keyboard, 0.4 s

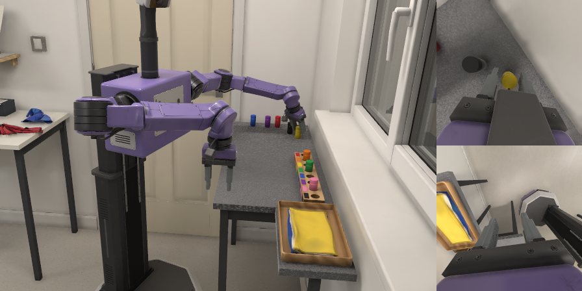R 14 543 1099, 0 100 0, -99 0 11, 50. L 427 666 2006, 34 90 27, 62 1 -79, 46. Base. Camera 1515, 1 36 93, 100 -2 0

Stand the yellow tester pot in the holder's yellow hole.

-
